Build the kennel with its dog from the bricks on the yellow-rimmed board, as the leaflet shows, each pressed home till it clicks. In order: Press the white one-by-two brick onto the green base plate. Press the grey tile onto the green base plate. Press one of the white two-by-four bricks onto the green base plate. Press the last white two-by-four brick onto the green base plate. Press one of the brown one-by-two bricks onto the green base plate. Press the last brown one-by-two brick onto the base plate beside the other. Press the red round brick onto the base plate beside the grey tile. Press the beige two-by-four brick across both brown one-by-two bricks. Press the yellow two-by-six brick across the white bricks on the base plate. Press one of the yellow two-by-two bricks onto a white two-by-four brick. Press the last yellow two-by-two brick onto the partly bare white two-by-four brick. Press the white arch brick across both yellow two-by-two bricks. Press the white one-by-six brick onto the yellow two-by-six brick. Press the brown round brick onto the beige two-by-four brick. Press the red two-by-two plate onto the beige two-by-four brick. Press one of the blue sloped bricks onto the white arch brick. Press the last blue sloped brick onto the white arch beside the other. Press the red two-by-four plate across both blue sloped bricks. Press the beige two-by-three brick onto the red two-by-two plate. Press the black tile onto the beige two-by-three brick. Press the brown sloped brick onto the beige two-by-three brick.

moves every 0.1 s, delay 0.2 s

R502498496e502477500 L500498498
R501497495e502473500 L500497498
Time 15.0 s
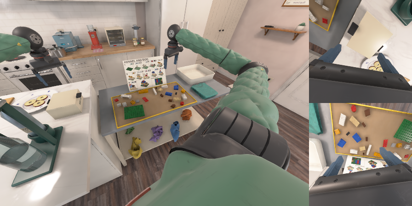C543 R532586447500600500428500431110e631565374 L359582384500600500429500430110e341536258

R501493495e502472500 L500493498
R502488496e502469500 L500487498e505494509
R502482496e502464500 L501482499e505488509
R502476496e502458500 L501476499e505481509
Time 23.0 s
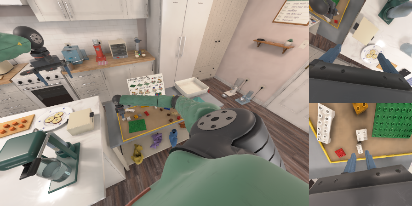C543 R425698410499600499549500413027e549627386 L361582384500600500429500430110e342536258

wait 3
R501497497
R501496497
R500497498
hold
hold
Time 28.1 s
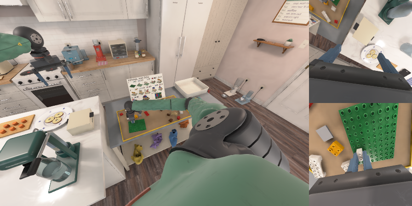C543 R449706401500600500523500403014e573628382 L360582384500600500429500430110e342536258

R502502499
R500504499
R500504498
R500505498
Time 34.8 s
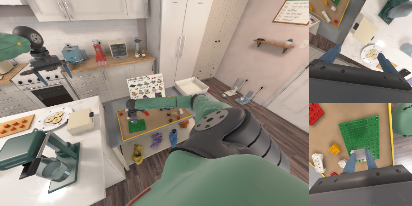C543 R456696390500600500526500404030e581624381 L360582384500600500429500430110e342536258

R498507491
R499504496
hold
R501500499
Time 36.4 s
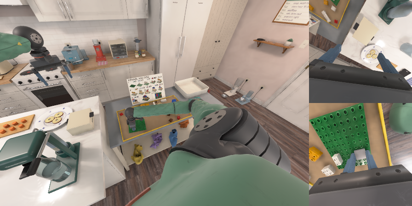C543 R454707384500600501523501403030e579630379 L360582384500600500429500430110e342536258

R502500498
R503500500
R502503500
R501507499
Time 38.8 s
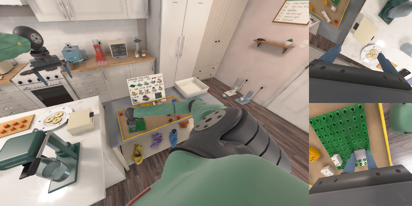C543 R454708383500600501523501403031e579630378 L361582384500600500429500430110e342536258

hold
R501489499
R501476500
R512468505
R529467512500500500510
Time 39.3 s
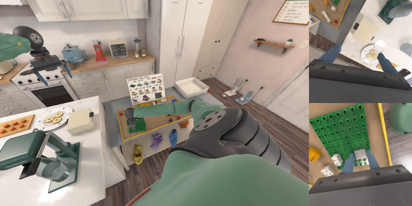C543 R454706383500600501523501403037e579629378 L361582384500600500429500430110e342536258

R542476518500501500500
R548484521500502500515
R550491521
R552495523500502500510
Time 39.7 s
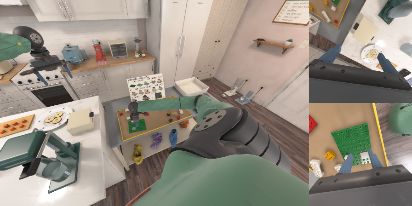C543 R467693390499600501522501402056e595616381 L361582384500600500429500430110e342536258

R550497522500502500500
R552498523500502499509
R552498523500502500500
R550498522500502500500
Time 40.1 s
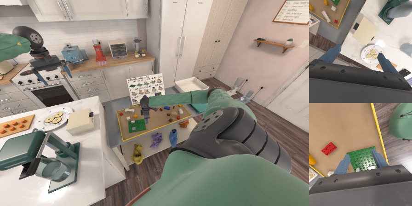C543 R489692400499600501519501402075e611600379 L360582384500600500429500430110e341536258

R551498522
R552498523500502500500
R551498523500502500500
R550498522500502500500
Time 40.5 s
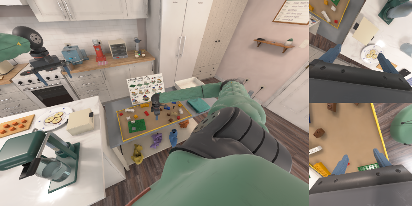C543 R510692410500600501517501401075e624583376 L360582384500600500429500430110e341536258

R551498523500502500500
R551498523500502499500
R552499523500502499500
R552499522500502500500
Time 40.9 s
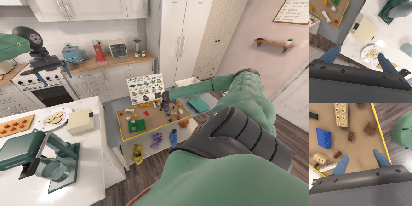C543 R532692420499600500514501401075e631567374 L360582384500600500429500430110e341536258

R553499522500502500500
R552500523
R547503521500502500500
R544505519
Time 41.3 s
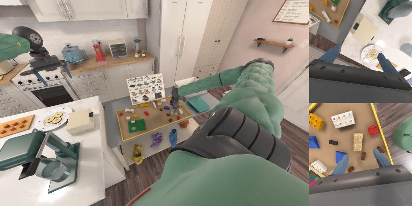C543 R554692430500600500511500401075e634555372 L360582384500600500429500430110e341536258

R537507515
R524508510
R513508504
R505505501501501500500
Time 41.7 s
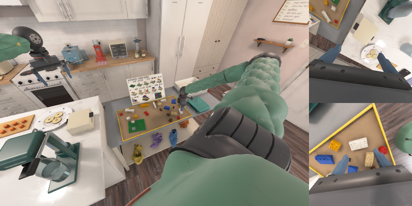C543 R570695438499600500509500400075e634552371 L359582384500600500429500430110e340536258

R501502499
hold
hold
R498509497500499499500
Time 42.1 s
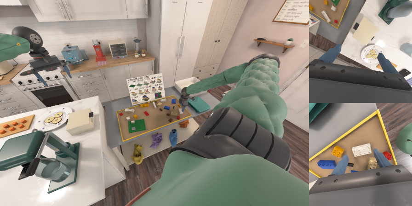C543 R573698439499600500509500400075e634553371 L359582384500600500429500430110e340536257

R497521495500498499500
R497524496
R499517498
R500509498
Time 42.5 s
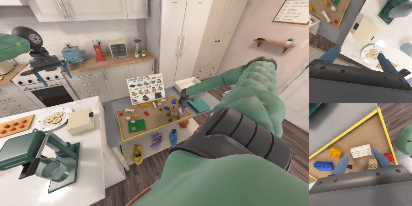C543 R572704439500600500510500401075e633560372 L359582384500600500429500430110e341536258

hold
hold
R500498498500500500460
R500498499500500500460
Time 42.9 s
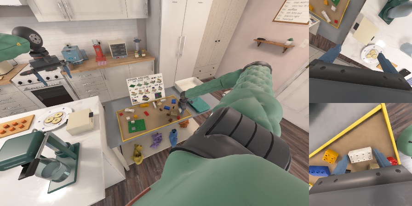C543 R572708438500600500511500401075e633562372 L359582384500600500429500430110e340536257

R500498499500500500460
R500498499500500500490
R500498499500500500490
R500498499500500500490
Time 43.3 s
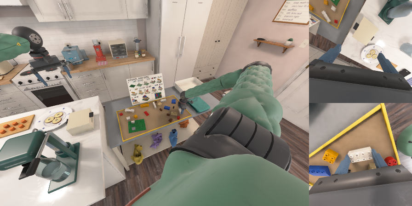C543 R572708438500600500511500401062e633562372 L359582384500600500429500430110e340536258

hold
hold
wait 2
R500484499
R497470497
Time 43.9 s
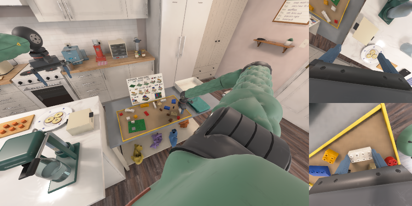C543 R572708438500600500510500401062e633563372 L359582384500600500429500430110e340536257

R483465492501499500500
R465471485
R452479482500499500500
R447488481500498500500
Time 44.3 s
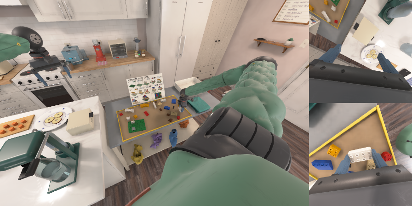C543 R569700437500600500511500401062e634555371 L359582384500600500429500430110e340536257

R446495479
R446496480500498501500
R448498480
R448498479500498500500e481543509
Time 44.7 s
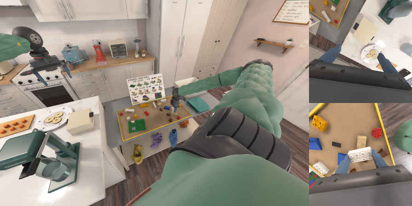C543 R545694429500600500513500401062e632565373 L360582384500600500429500430110e341536258

R446498478
R446497480500498500500
R447499479500498500500
R448499479
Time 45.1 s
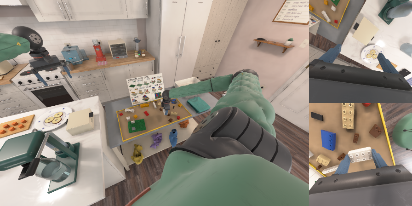C543 R525693421500600500516500401062e627576375 L360582384500600500429500430110e341536257

R446498479500498501500
R447498479
R446499479501498500500
R446500478501498500500
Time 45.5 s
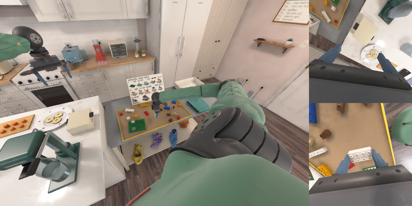C543 R500693412500600500519500402062e613597379 L360582384500600500429500430110e341536258

R446500479500498500500
R448501480500498500500
R450504481
R455506482500499500500
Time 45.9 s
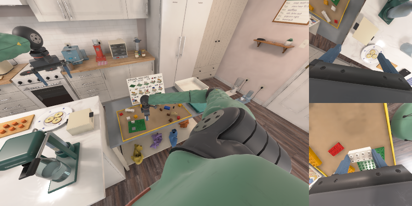C543 R480694405500600500521500402062e601609381 L360582384500600500429500430110e341536258

R467508486500499500500
R479509491
R490506495501499501500
R497504497
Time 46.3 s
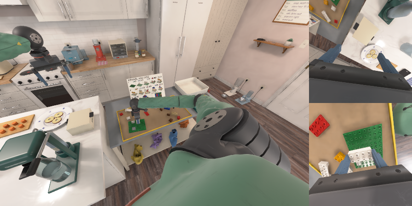C543 R462697398500600500523500403062e586621381 L360582384500600500429500430110e342536258

hold
hold
hold
R500505499
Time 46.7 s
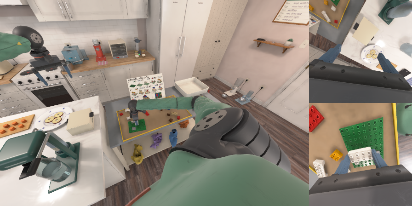C543 R459700397499600500524501403062e583624381 L361582384500600500429500430110e342536258

R501511499
R501512499
R500508499
R500506498
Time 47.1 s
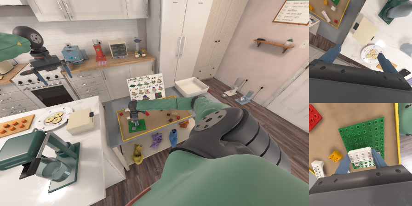C543 R459703397500600500524500403062e583625380 L360582384500600500429500430110e342536258

R500503498
R499501500
R498500500
R499499498
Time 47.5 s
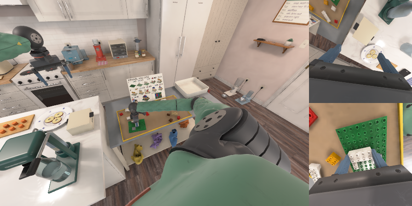C543 R459706397499600500524500403062e583626380 L360582384500600500429500430110e342536258

R500499496500500500500
R501499498
R501500500
R501505500e492502501
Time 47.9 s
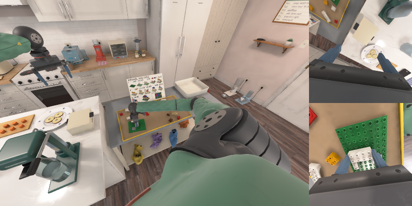C543 R459706397500600500524500403062e582626380 L360582384500600500429500430110e342536258

R502510499
R502513498
R503514498
R502509498
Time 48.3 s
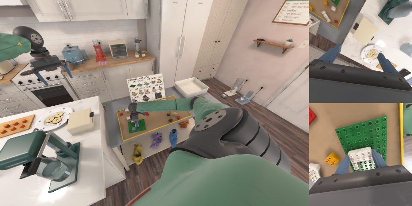C543 R458707397499600500524500403062e582626381 L360582384500600500429500430110e342536259

R502505499
R502502499
R501499500
hold
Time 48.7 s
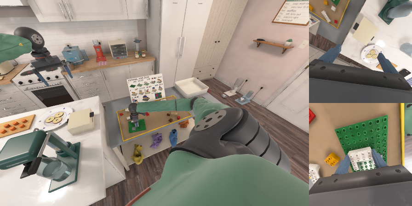C543 R459707397500600500524500403062e582626381 L360583385500600500429500430110e342537259

hold
hold
hold
R501499499500500499510
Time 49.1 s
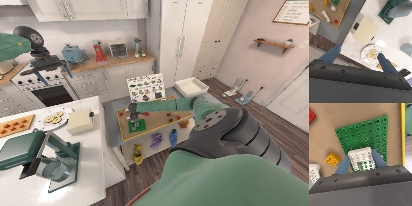C543 R459707397500600500524500403062e582626380 L360582384500600500429500430110e342536258

R501499499500500499507
hold
hold
R500495498
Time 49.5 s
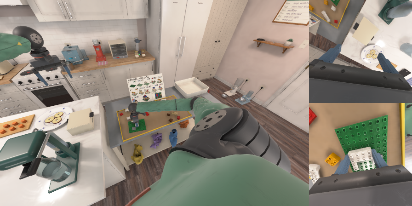C543 R459707397500600500524500403072e582626380 L360582384500600500429500430110e342536258

R500483499
R503471502
R514468515
R525472528500499500494
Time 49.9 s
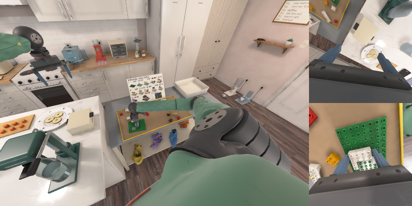C543 R459705397500600500524500403069e582625380 L360582384500600500429500430110e342536258

R533480538
R536487542500498500487
R537493543
R536495543500498500494
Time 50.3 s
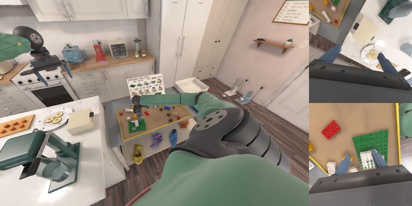C543 R468694408500600500525500403063e591615383 L361582384500600500429500430110e342536258

R536497542500498500500
R536498541500498500493
R536498541
R536498541501499500500
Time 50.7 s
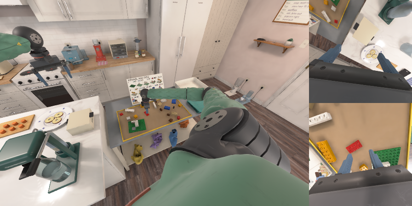C543 R485692429500600500528500404043e601605383 L360582384500600500429500430110e341536257

R537498542501498500500
R537498543
R537498543500498500500
R536498542e494498504
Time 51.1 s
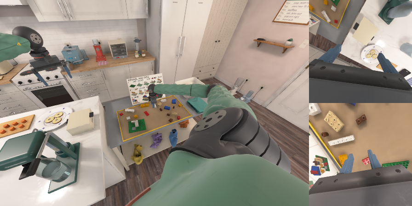C543 R501692447500600500530500405043e605600383 L360582384500600500429500430110e341536257

R537500543501498500500
R535501541501498500500
R535503539501498500500
R531505535
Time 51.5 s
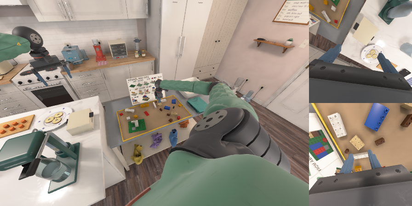C543 R514692464500600500533500405043e606597383 L360582384500600500429500430110e341536257

R523508526501499500500
R514509515
R507507507
R503503501
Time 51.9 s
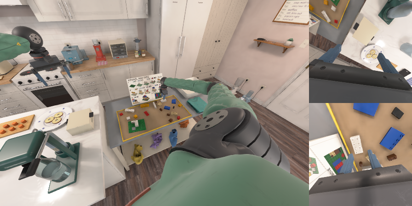C543 R527696479499600500535500406043e603599384 L360582384500600500429500430110e341536257

R501501499
hold
hold
hold
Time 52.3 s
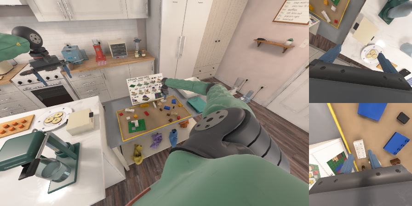C543 R529698481500600500535500406043e602600384 L360582384500600500429500430110e341536257

R500510499
R500521499
R500523498
R500517499
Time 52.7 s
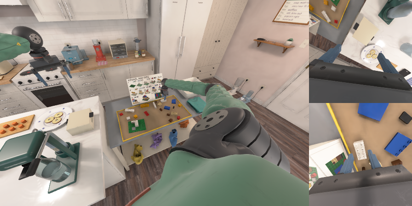C543 R529703481500600500535500406043e600603384 L360582384500600500429500430110e341536257

R500508499
hold
hold
R500497498500500500460
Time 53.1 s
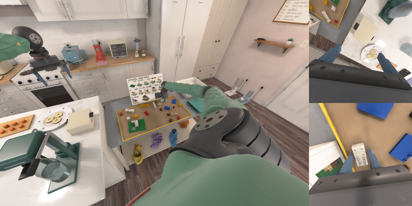C543 R529709481500600500535500406043e598606383 L360582384500600500429500430110e341536257

R500497499500500500460
R500498499500500500460
R500498499500500500465
hold
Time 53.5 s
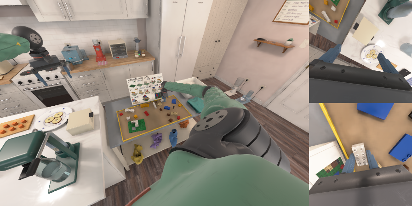C543 R529708481500600500535500406031e598606384 L360582384500600500429500430110e341536257

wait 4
R500484498
R498471496500501500500
R489466486500505500500
R476471473500510500500e501492503
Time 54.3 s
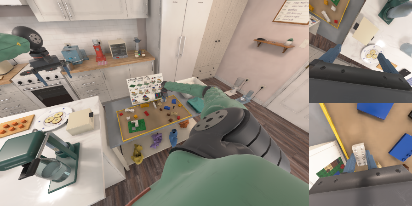C543 R528707481500600500535500406030e599605383 L360582384500600500429500430110e341536257

R469479467500514500500e496500503
R466487465500517500500e492506502
R466494464499519500500e489512501
R467495466500519500500
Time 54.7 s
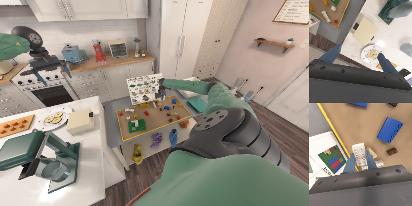C543 R520695472500600501522501403030e604599384 L360582384500600500429500430110e341536257

R467498465500519500500
R467497465500519500500
R467498464499519501500
R468498465500519501500
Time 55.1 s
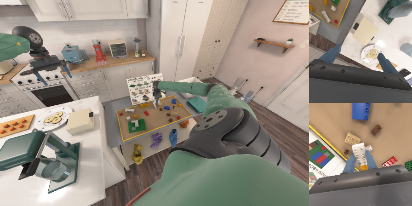C543 R504694456500600501491501400030e603602383 L360582384500600500429500430110e341536257

R468498465500519500500
R467498465500519500500
R466499464500519500500
R468499466500518500500
